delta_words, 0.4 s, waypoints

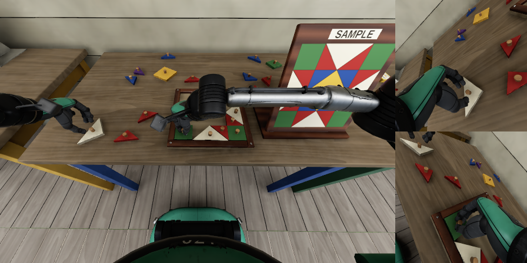R -48 364 248, -2 100 -7, -56 5 83, 5, tips 14 36 124, 23 55 125, 6 57 125, -10 42 58, -22 41 52. L -376 354 261, 0 100 1, 7 1 -100, 29, tips 15 -25 124, 24 -68 125, 6 -68 125, -10 -40 66, -21 -39 59. Base. Head 0 44. Camera 405, 0 83 55, 100 0 0

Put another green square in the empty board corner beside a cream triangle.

R down 2 near 1 tipaway 0 open 2t500499500i500501500m500501500r500499501l500500500 L right 3 down 21 tipaway 0 close 8t500496500i500503500m500504500r500500500l500500500 B500500500 E500499
